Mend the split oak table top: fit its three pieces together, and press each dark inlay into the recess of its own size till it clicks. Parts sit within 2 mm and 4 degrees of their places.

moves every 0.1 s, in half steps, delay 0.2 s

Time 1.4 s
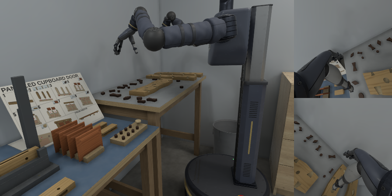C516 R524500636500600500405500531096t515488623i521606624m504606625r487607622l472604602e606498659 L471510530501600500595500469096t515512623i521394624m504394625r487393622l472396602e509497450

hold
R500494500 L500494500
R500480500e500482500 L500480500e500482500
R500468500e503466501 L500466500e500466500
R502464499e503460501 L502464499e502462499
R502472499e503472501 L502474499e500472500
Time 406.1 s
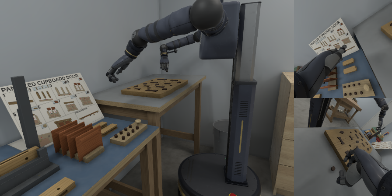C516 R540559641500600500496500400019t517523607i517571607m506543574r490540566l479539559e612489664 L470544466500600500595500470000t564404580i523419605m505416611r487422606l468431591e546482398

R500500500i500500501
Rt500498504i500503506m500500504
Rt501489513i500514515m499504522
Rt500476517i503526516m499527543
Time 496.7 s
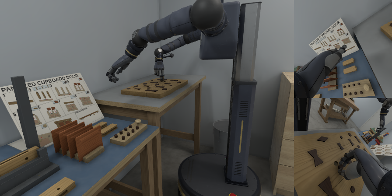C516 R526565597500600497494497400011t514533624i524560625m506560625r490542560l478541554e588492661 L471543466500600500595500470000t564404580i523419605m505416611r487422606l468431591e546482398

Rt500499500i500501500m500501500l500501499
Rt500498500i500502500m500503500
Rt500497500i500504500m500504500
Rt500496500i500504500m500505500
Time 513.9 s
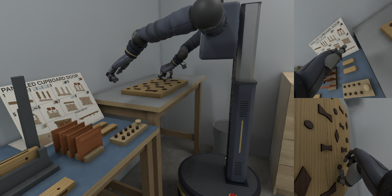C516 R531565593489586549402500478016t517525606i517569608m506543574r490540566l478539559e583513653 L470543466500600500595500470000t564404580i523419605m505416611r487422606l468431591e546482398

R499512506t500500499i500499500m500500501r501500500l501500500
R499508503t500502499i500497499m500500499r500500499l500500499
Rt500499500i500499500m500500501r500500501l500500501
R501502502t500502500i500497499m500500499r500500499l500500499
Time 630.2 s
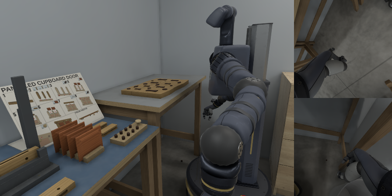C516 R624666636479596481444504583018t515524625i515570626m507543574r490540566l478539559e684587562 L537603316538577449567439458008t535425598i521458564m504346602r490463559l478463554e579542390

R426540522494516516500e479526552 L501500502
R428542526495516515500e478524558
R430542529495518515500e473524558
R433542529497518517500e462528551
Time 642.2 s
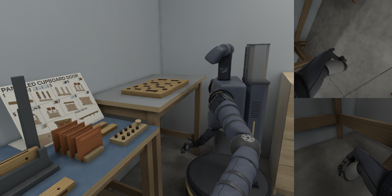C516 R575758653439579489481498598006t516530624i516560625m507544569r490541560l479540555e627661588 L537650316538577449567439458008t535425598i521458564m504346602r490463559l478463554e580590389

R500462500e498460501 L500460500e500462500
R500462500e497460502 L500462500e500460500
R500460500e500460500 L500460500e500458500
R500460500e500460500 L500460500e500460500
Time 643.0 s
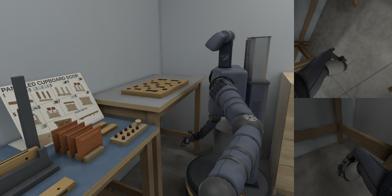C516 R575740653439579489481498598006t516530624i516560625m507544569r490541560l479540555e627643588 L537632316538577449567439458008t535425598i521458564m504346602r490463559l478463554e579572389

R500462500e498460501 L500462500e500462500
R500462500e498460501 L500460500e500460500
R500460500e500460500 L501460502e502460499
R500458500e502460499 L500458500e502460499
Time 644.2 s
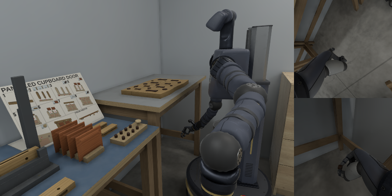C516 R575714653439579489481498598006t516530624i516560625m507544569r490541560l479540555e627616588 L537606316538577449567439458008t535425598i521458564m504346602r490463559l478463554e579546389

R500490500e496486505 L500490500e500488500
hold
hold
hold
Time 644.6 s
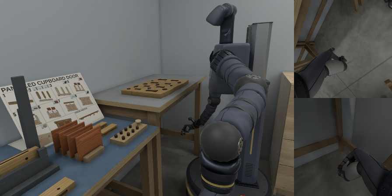C516 R575709653439579489481498598006t516530624i516560625m507544569r490541560l479540555e625610591 L537601316538577449567439458008t535425598i521458564m504346602r490463559l478463554e579540390

R500500500
hold
R506492498501498497500
R519476492501496494500
R531458482500492493500
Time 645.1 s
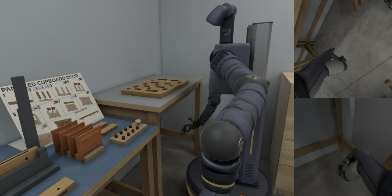C516 R575709653439579489481498598006t516530624i516560625m507544569r490541560l479540555e625610591 L537601316538577449567439458008t535425598i521458564m504346602r490463559l478463554e579540390

R540442476502490492500
R543434471502488492500
R542430470502488492500
R542428470502488492500
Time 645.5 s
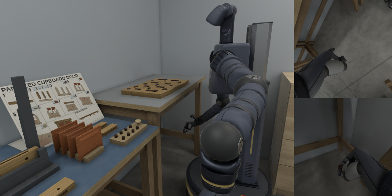C516 R582701650445582487475499597006t516530624i516560625m507544569r490541560l479540555e642609582 L537601316538577449567439458008t535425598i521458564m504346602r490463559l478463554e579540390

R543428471500488493500t501505499i500495499m500500499e576464467
R547430474502488492500m500500498r500501499e570462471
R551434479502488489500i501494499l500500499e577452490
R552436480504486488500t501506499i501494498m500501498r500501498e573448495
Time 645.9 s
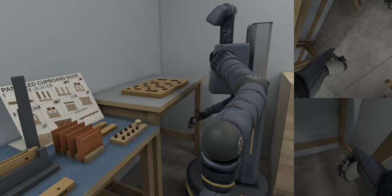C516 R592686643452586483466499594006t516530624i516560625m507544568r490541560l479540555e665601577 L537601316538577449567439458008t535425598i521458564m504346602r490463559l478463554e579540390

R556438483504484488500l500500499e565446493
R559440485506482487500
R562444488507480486500
R566446491507480486500
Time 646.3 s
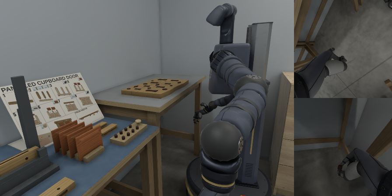C516 R604672638463591482456500590006t517530624i516559625m507545566r490542559l478540554e680590574 L537601316538577449567439458008t535425598i521458564m504346602r490463559l478463554e579540390

R568450494508478487500
R569454496510478486500e551422516
R571456499512478485500t500505499i501496499e538434496
R570460502512476485500t500504499i500497499m499499501r500500501e523456473
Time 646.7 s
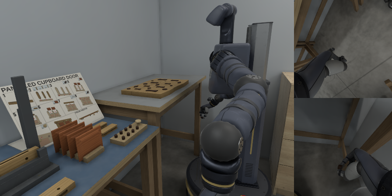C516 R619660636476596483443500582006t517530624i516559625m507545566r490542558l478540553e694574576 L537601316538577449567439458008t535425598i521458564m504346602r490463559l478463554e579540390

R570462502512476485500l501500501e505482446
R564466503511478488500i500496499m500499501e494498439
R549476501509484492500m500500501r500500501e494500454
R530486502506490494500e495500474
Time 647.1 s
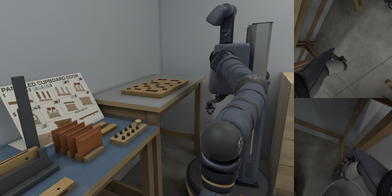C516 R635651636489599489429500571006t517530624i516560625m506544567r490542559l478540554e699564570 L537601316538577449567439458008t535425598i521458564m504346602r490463559l478463554e579540390

Re499500491
hold
hold
hold
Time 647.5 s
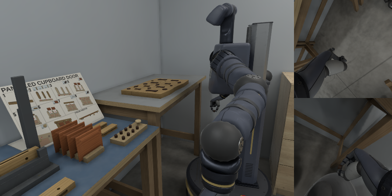C516 R643647637495600493424500565006t517530624i516560625m506544568r490542560l479540554e698564564 L537601316538577449567439458008t535425598i521458564m504346602r490463559l478463554e579540390

R500498500 L500498500
R500490500e499490498 L500490500e502490499
R500480500e499480498 L498478501e502478499
R500470500e500468500 L499468503e500468500
R500460500e500460500 L501458502e502460499
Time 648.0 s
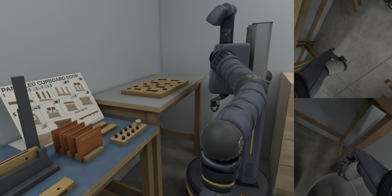C516 R643646637495600493424501565006t517530624i516560625m506544568r490542560l479540554e698563564 L537600316538577449567439458008t535425598i521458564m504346602r490463559l478463554e579539390

R501450502e502454499 L502450499e502456499
R501450502e503454498 L502450499e502458499
R500458500e502458499 L500458500e500460500
R499462498e500462500 L500462500e500462500
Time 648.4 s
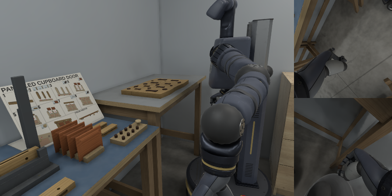C516 R643637637495600493424501565006t517530624i516560625m506544568r490542560l479540554e698555564 L537591316538577449567439458008t535425598i521458564m504346602r490463559l478463554e579531389

R500464500e500464500 L500464500e500464500
R500466500t499504499e500464500 L501464502e500464500
R500462500e500462500 L501462502e500462500
R498462501e500462500 L500462500e500460500
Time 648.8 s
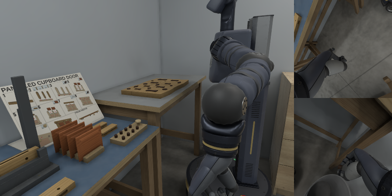C516 R643628637495600493424501565006t517530624i516560625m506544568r490542560l479540554e699546563 L537582316538577449567439458008t535425598i521458564m504346602r490463559l478463554e579522389

R500460500e500462500 L500460500e500462500
R500462500e500462500 L500462500e500462500
R500462500e500462500 L500462500e500462500
R500466500e498464501 L500464500e500462500
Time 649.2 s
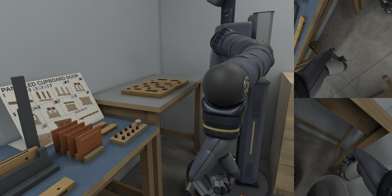C516 R643620637495600493424501565006t516531624i516560625m506544568r490542560l479540554e699538563 L537574316538577449567439458008t535425598i521458564m504346602r490463559l478463554e580514389

R500462500e500462500 L498460501e500462500
R500462500e500462500 L500462500e500462500
R500462500e500462500 L500464500e500462500
R500464500e500462500 L500462500e500464500
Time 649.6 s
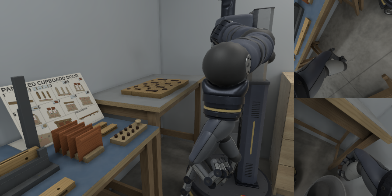C516 R643611637495600493424501565006t516531624i516560625m506544568r490542560l479540554e699529563 L537565316538577449567439458008t535425598i521458564m504346602r490463559l478463554e580505389

R500464500e498464501 L500462500e500464500
R500468500e498466501 L501468502e500464500
R500476500e497470502 L501476502e498466501
R501488502 L500486500e498480501
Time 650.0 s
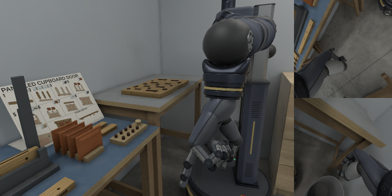C516 R643603637495600493424501565006t516531624i516560625m506544568r490542560l479540554e699521563 L537557316538577449567439458008t535425598i521458564m504346602r490463559l478463554e579497389

R501496502
hold
hold
hold
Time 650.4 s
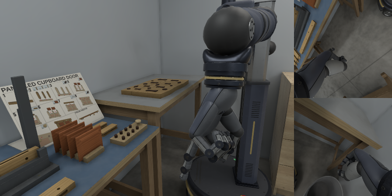C516 R643600637495600493424501565006t516531624i516560625m506544568r490542560l479540554e698517564 L537554316538577449567439458008t535425598i521458564m504346602r490463559l478463554e579493390

hold
R503478512502498499500e500500500
R508454526502494499500e501498502
R511434538502492499500e503498508
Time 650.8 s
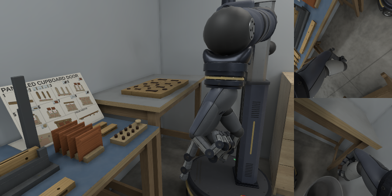C516 R643599637495600493424501565006t516531624i516560625m506544568r490542560l479540554e698517564 L537554316538577449567439458008t535425598i521458564m504346602r490463559l478463554e579493390

R512422547503492498500e505496516
R513418549503492498500e506496520
R513418549503492498500e498510523
R513418549503492498500e489528524
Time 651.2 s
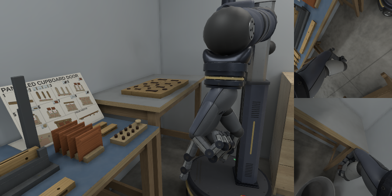C516 R646584646497600495420500560006t516531624i516560625m506544568r490542560l479540554e699516566 L537554316538577449567439458008t535425598i521458564m504346602r490463559l478463554e579493390

R513418549503492498500e483538533
R513418549503492498500e481540544
R511418550503492498500e478540555
R497420550503490498500t501504499i501495498e475540571
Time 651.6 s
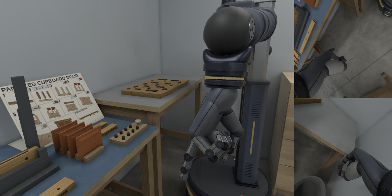C516 R648566657498600498417500555006t516531624i516560625m506544568r490542560l479540554e697521571 L537554316538577449567439458008t535425598i521458564m504346602r490463559l478463554e579493390

R477426546505486497500i501494498e470534582
R448444537505484497500e477518577
R422464527505482497500t500504499i500496499e485500572
R409478519507480496500
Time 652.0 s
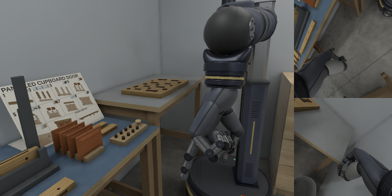C516 R646549667500600502412499547006t516530624i516559625m506544568r490542560l479540554e691530586 L537553316538577449567439458008t535425598i521458564m504346602r490463559l478463554e579493390

R403486513508480497500
R404490510506482498500
R405490508506482498500
R403490501509480499500
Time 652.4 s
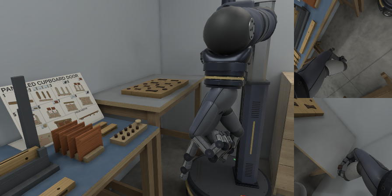C516 R626545671502600506406500534006t516530624i516559625m506544568r490542560l479540554e688529601 L537554316538577449567439458008t535425598i521458564m504346602r490463559l478463554e579493390

R403490494509478499500
R405492483509478499500
R407492475509478499500
R410494465510478501500
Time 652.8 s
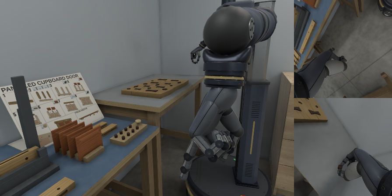C516 R604542671503599512402500519006t516530624i516559625m506544568r490542560l479540554e682528615 L537554316538577449567439458008t535425598i521458564m504346602r490463559l478463554e579493390

R412496457510476501500
R417498449511476502500t500505499i501495499 L500500500
R422498443513476501500i501494499
R428498437511476502500t500506499i501493498m500500499r500500499
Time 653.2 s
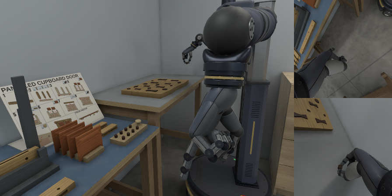C516 R584541663501598520400500501006t516530624i516559625m506544568r490542560l479540554e676525626 L537554316538577449567439458008t535425598i521458564m504346602r490463559l478463554e579493390

R430498433511476502500l500500499
R432500432511476502500t500507499m500500498
R432500432509478503500r500500499
R431500431509478503500e451456556
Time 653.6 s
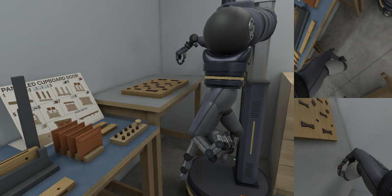C516 R568541649495596529402500483006t516530625i516558625m506544567r490542559l479540554e669522635 L537554316538577449567439458008t535425598i521458564m504346602r490463559l478463554e579493390

R432500432509476503500e444444561
R440500441508480504500e441444553
R448500450506484506500t500505499i500495499
R454500456506484506500i500496499m500500501
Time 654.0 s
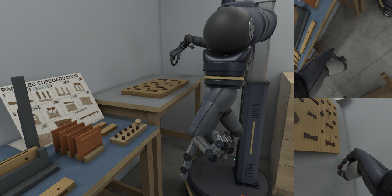C516 R553541635488593535406501466006t516530625i516559625m506544566r490542559l478540553e657512647 L537554316538577449567439458008t535425598i521458564m504346602r490463559l478463554e579493390

R461500463505486504500t500504499m500500502r500500501l500500501
R469500470504490502500t500503499i500497499m500500503r500500502
R482500483501494502500l501500502
R494500494t500503499i500498499m500500502r500499502l501499502
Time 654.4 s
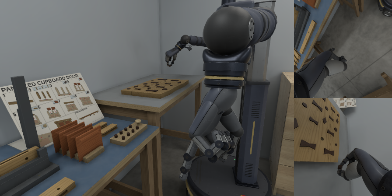C516 R544541626482591538410500456006t516530625i516559626m506544567r490542559l478540554e645503655 L537554316538577449567439458008t535425598i521458564m504346602r490463559l478463554e579493390

R500500500i501497499m500500502r500499502
Rt500505499i501495499m500500501r500500501
R499500498
R495506489504496502500m500500499r500500499l500501499
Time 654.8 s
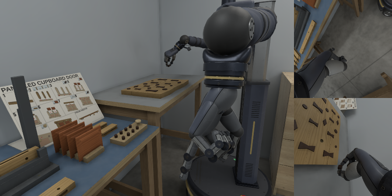C516 R542541624481590538411500455007t516530625i516560625m506544570r490541562l479539556e642507654 L537554316538577449567439458008t535425598i521458564m504346602r490463559l478463554e579493390

R490512478509490506500
R485518467513486508500
R483522459515484509500
R481524457517482511500t500504499i500497499
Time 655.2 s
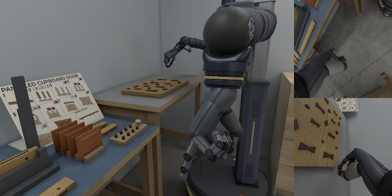C516 R540543621476588541413500451006t516530625i516559626m507544569r490541561l479540555e641510654 L537554316538577449567439458008t535425598i521458564m504346602r490463559l478463554e579493390

R480524458517482511500t500503499l500500501
R483522459515482512500m500500501r500500501
R483522459515482512500i500497499
R481524457515482512500t501505499i501495499
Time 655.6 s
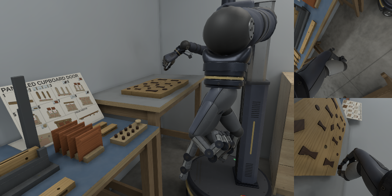C516 R536548612464580547420500439007t516530625i516559626m507544569r490541561l478540556e636521649 L537554316538577449567439458008t535425598i521458564m504346602r490463559l478463554e579493390

R481524457513482513500
R483526459512482514500t500505499m500500499r500500499l501500499
R484530460512482514500
R484542465510484512500
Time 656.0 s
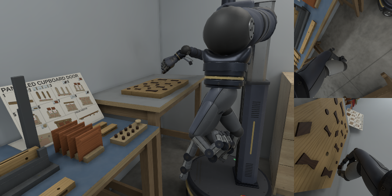C516 R531553603450571550429500429006t516530625i516559626m507544570r490541562l478540556e634530644 L537554316538577449567439458008t535425598i521458564m504346602r490463559l478463554e579493390

R489552472509486511500t500504499i500496498
R495542484
R499528496501498502500t500503499i500497499l500500501
R500514500t501505499i501496499
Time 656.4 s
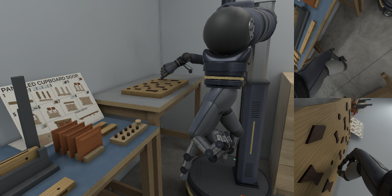C516 R528562595439562549438500422006t516530625i516559626m507544569r490541561l479540555e635536638 L537554316538577449567439458008t535425598i521458564m504346602r490463559l478463554e579493390

hold
Rl500500499
Rt500505499
hold
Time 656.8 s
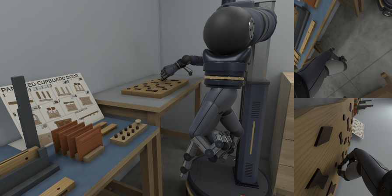C516 R527564595439562549438500422006t516530624i516559626m507544569r490541561l479540556e636538637 L537554316538577449567439458008t535425598i521458564m504346602r490463559l478463554e579493390

R500502500
R500504500
R500504500
R500504500
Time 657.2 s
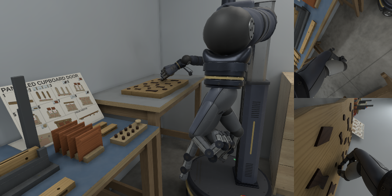C516 R527565595439562549438500422006t516530624i516559626m507544569r490541561l478540555e636538637 L537554316538577449567439458008t535425598i521458564m504346602r490463559l478463554e579493390

hold
R500502500
Rt500504499
Ri500496499
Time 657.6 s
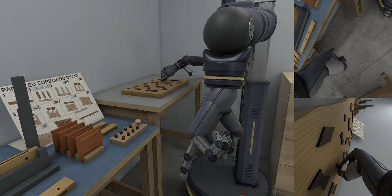C516 R527565595439562549438500422006t516530624i516559626m507544569r490541561l478540555e636538636 L537554316538577449567439458008t535425598i521458564m504346602r490463559l478463554e579493390

hold
hold
Rt500502500i500498500
Rt500499500i501500500
Rt500498500i500501500
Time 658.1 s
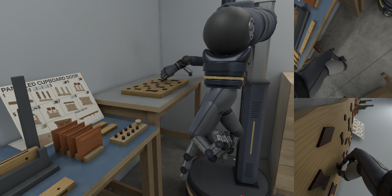C516 R527565595439562549438500422006t516530624i516559626m507544569r490541561l478540555e636538636 L537554316538577449567439458008t535425598i521458564m504346602r490463559l478463554e579493390

Rt500497500i500503500
Rt500496500i499504500
Rt500494500i500509500m500500501r500500501l500500501
Rt499497500i499508500m500500502r500500502l500500502
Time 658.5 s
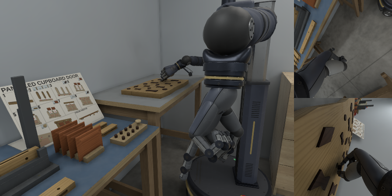C516 R527565595439562549438500422009t516528625i516561626m507544569r490541561l478540555e636538636 L537554316538577449567439458008t535425598i521458564m504346602r490463559l478463554e579493390

Rm500499503r500499503
Rm500499503r500500502l500500502
Rm500500502r500500502
Rm500500502r500500502l500500501
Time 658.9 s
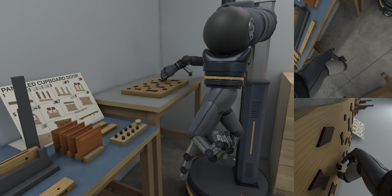C516 R527565595439562549438500422018t515523625i515570626m507543572r490540563l478540557e636538636 L537554316538577449567439458008t535425598i521458564m504346602r490463559l478463554e579493390

Rl500500501
Rl501499502
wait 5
R500496500
R501490502
R499482503498500497500
R498476501494500494500
